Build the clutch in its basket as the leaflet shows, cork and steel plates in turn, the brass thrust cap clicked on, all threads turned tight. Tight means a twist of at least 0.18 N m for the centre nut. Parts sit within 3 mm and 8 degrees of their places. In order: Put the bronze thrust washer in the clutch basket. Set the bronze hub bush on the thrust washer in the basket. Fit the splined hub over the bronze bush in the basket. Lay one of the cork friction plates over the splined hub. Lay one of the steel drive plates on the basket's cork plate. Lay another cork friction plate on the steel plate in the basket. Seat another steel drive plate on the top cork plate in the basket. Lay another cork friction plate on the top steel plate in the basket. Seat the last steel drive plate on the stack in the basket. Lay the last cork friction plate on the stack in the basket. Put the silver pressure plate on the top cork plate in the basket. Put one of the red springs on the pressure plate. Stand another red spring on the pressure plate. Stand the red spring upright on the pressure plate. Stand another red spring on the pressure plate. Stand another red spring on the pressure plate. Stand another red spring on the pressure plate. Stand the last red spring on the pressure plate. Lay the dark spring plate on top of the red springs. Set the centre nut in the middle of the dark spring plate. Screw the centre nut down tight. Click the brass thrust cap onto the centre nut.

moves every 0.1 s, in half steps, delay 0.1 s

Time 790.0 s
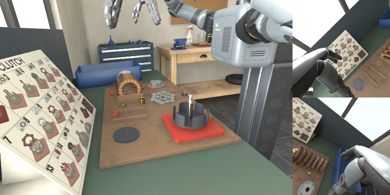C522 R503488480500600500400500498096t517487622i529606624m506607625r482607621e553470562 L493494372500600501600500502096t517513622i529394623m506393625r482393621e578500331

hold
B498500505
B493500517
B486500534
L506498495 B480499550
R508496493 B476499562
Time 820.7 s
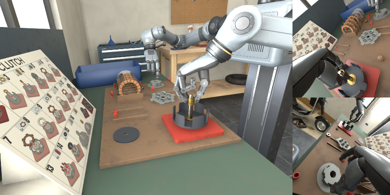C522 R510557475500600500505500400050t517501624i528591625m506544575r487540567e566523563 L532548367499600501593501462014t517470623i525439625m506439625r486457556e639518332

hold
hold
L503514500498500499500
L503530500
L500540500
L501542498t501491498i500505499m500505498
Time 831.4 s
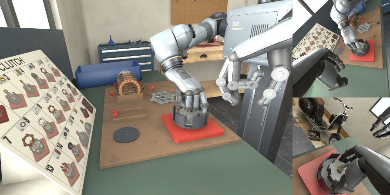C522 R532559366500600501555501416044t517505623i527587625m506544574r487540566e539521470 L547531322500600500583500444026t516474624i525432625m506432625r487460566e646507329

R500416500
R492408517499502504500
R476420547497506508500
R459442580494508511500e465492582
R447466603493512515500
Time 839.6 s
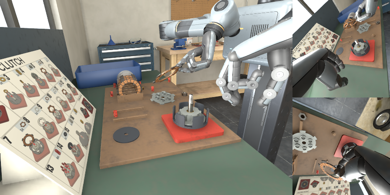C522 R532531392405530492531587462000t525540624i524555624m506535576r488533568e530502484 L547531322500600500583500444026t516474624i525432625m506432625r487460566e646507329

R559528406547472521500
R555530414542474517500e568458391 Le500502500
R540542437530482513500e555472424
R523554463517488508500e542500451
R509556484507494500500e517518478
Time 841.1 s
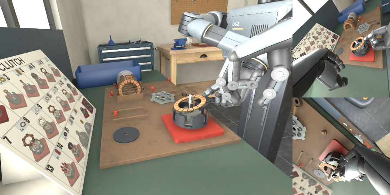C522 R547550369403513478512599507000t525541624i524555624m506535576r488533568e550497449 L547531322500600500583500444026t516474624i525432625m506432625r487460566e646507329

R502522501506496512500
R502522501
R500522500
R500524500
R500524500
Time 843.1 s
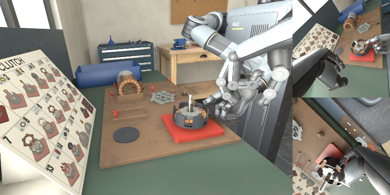C522 R548559369403507475505599511005t526529624i525566624m506535576r488533568e553501446 L547531322500600500583500444026t516474624i525432625m506432625r487460566e646507329

Ri499492499
Ri499493500
Ri499494500
Ri500495500
Ri500498500
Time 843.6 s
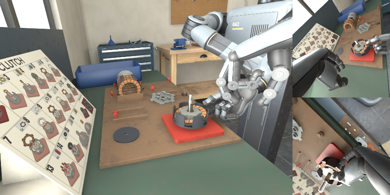C522 R548559369403507475505599511000t526530624i525558624m506535576r488533568e553501446 L547531322500600500583500444026t516474624i525432625m506432625r487460566e646507329

Ri500502500
R509500502i501506500
R546500510i501506500
R579494518i501506499
R575464524497502498500i500502500e509480492
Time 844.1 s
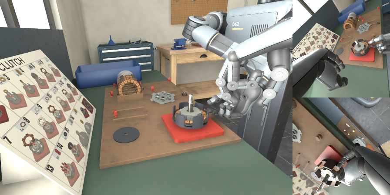C522 R554559370403507475505599511002t526531624i525563624m506535576r488533568e554502446 L547531322500600500583500444026t516474624i525432625m506432625r487460566e646507329

R545436530491504496500t499498500i500499501e490462503
R495444546479510491500i500497501
R450466565467516485500t499497500
R421476581457520480500
R412476589453524479500
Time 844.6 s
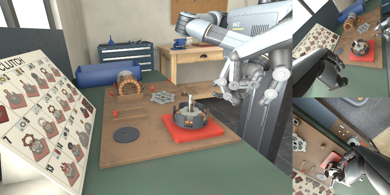C522 R555548382403512481514599491003t525528624i525562624m506535576r488533568e546496453 L547531321500600500583500444026t516474624i525432625m506432625r487460566e646508329

R413476592453524476500
R414476593454524475500
R412478589456524472500
R407482585457526470500
R398484578459526469500
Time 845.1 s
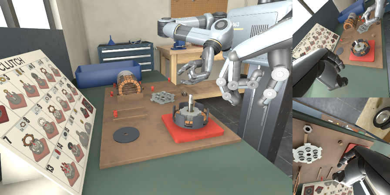C522 R531542407405532493530579447004t525527624i525562624m506535576r488533568e528498494 L547530322500600500583500444026t516474624i525432625m506432625r487460566e646508329

R392486573460526467500e524496654
R396488584461524465500e542486650 Le503492500
R405490599462524464500e559478648
R421494611463524462500e575462633
R430498615466526462500
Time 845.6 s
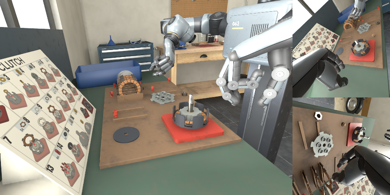C522 R505540430420560497535542416004t525527624i525562624m506535576r488533568e536497536 L547530322500600500583500444026t516474624i525432625m506432625r487460566e647506329

R426498607469524459500
R416498597469524459500
R417502583473522462500
R428510566479516469500
R448526536487510480500
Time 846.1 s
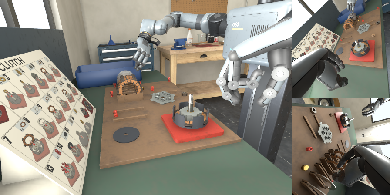C522 R485541456446584492524506403004t525527624i525561624m506535576r488533568e552487556 L547530322500600500583500444026t516474624i525432625m506432625r487460566e647507329

R464540511494504491500
R478540499
R487528498
R494514498
hold
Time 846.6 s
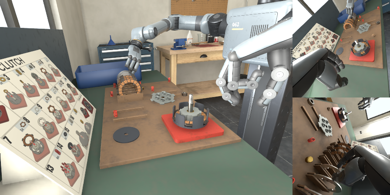C522 R477550458452587490521500402004t525527624i525561624m506535576r488533568e549491554 L547531322500600500583500444026t516474624i525432625m506432625r487460566e647507329

hold
hold
Rt500516498i499490497
hold
Ri499490497
Rt501506499i500493498
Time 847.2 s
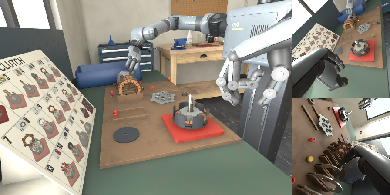C522 R477550458451587490521500402000t524538623i524554622m506535576r488533568e549491554 L547530322500600500583500444026t516474624i525432625m506432625r487460566e647507329

Rt501509498i499491497
Rt502513497i499491497
Rt502516495i499490496
Rt503519493i499488494
Rt503520491
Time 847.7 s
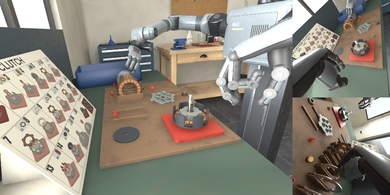C522 R477550458451587490521500402000t525541624i524554623m506535576r488533568e549491554 L547530322500600500583500444026t516474624i525432625m506432625r487460566e647507329

Rt503521490
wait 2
R513480500
R528458503
R540438507
R548428506
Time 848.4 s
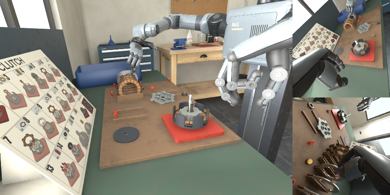C522 R481544459451587490521501402000t525543623i524556623m506535576r488533568e551489555 L546531322500600500583500444026t516474624i525432625m506432625r487460566e647507329

R553426500502498504500
R557432488507496508500
R558450456515490517500
R560472425523482525500e464504475
R561488403529476532500
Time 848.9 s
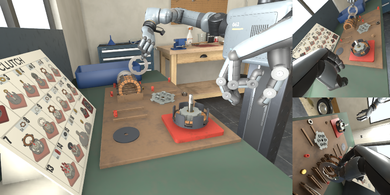C522 R495528454443582493526510404000t526543623i524556623m506535576r488533568e558481559 L547530322500600500583500444026t516474624i525432625m506432625r487460566e647507329

R561496393533474535500
R561500393533474535500
R560500392533474535500
R561504393536472532500e427508364
R561506393537472531500e443496354
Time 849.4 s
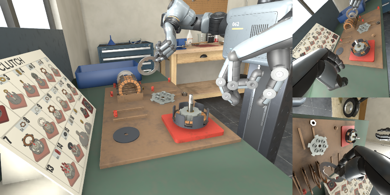C522 R511527426421561499538548421000t526543623i524556623m506535576r488533568e537489536 L547530322500600499583500444026t516474624i525432625m506432625r487460566e647507329

R560510395538472529500e462488345
R560514395539472527500e480482344
R560518395541470526500
R560520395540470523500
R560520398541470521500
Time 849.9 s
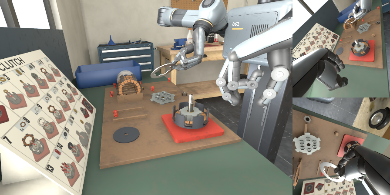C522 R527529397408539495537582457000t526543623i524556623m506535576r488533568e529485494 L547531322500600499583500444026t516474624i525432625m506432625r487460566e647507329

R559522399541470519500
R558524401541472516500
R553526407539474515500
R540540430530480510500
R524554458518486506500
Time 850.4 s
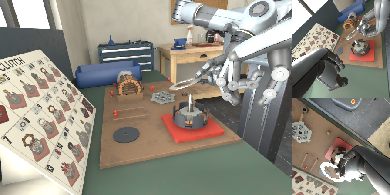C522 R542536371405527484527596500000t526543623i524556623m506535576r488533568e544483457 L547531321500600500583500444026t516474624i525432625m506432625r487460566e647507329

R509556482
R501546496501496498500
R499528502
hold
R502500501
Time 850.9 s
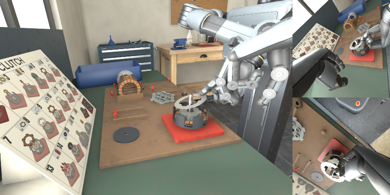C522 R544547367406527481526596506000t526543623i524556623m506535576r488533568e549489450 L547530322500600500583500444026t516474624i525432625m506432625r487460566e647507329

hold
hold
hold
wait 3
R500506503508498503500
R500512503514496505500
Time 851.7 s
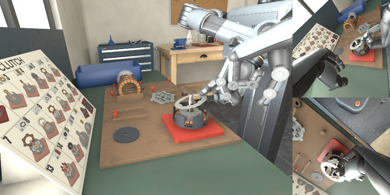C522 R544547367406527481526596506000t526543623i524556623m506535576r488533568e549489450 L547531322500600500583500444026t516474624i525432625m506432625r487460566e647507329

R500516503514494505500
R502518501512494504500
R502520501509496502500e510502490
R502524501
R502522501
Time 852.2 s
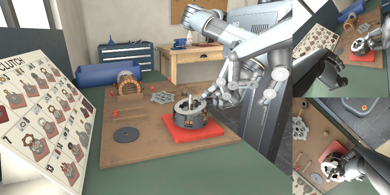C522 R544551368406526480522596518000t526543623i524556623m506535576r488533568e552490447 L547530322500600500583500444026t516474624i525432625m506432625r487460566e647507329

R500522503
R502514501
hold
hold
R502498501
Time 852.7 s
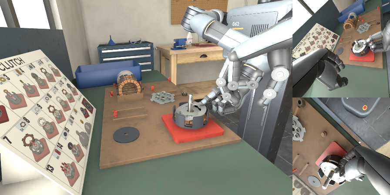C522 R544556368406526480522596518000t526543623i524556623m506535576r488533568e553492447 L547531322500600500583500444026t516474624i525432625m506432625r487460566e647506329

hold
hold
Rt499490501i501506500
Rt500486501
Rt500486500i500506500
Rt499485501i500506500
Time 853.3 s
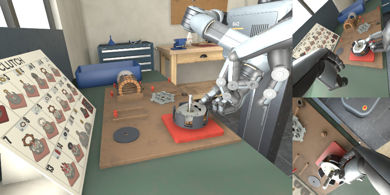C522 R544556368406526480522596518000t526534623i525561623m506535576r488533568e552492447 L547530322500600500583500444026t516474624i525432625m506432625r487460566e647506329

Rt499494501i500506500
Rt499500501i500505499
Ri500502499
Rt500503500i500497499
Ri499493500
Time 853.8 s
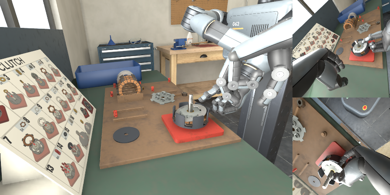C522 R544556368406526479522596518006t525528624i525566622m506535576r488533568e552492447 L547530322500600500583500444026t516474624i525432625m506432625r487460566e647506329

hold
Ri499494500
Ri499495500
Ri500498501
R510500503i500501501
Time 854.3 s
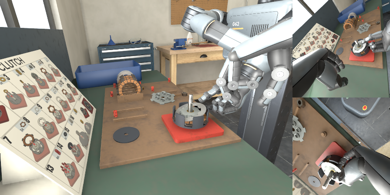C522 R545556368406526480522596518001t525529624i525558623m506535576r488533568e552492447 L547530322500600500583500444026t516474624i525432625m506432625r487460566e647506329

R547500511i500505501
R576496515i500506500
R557480511i500504500
R520470503t500499500i500500501
R499480502
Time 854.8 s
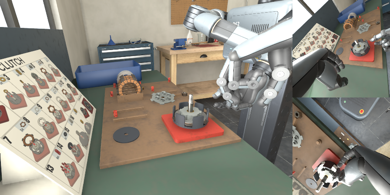C522 R556553370406526479522596518004t525529624i525564624m506535576r488533568e554492445 L547530322500600500583500444026t516474624i525432625m506432625r487460566e647506329

R497494500t500498500
Ri500499500
Ri500499500
hold
hold
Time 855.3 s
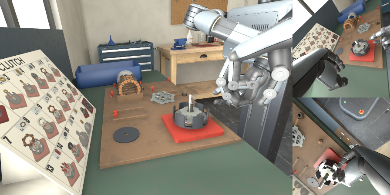C522 R556551370406526479522596518005t525527624i525562625m506535576r488533568e554490445 L547530322500600500583500444026t516474624i525432625m506432625r487460566e647506329

R511490506
R529476512497502500500
R515468527487508498500
R478472546473516492500
R439474567461524488500
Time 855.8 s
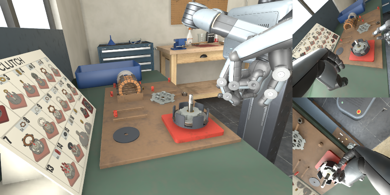C522 R559546374405526481524596511005t525527624i525562625m506535576r488533568e553489447 L547530321500600500583500444026t516474624i525432625m506432625r487460566e647506329

R417474580452530484500e414488616
R409474587449534481500
R409474589449534478500
R408478591448534476500
R405480591451536472500
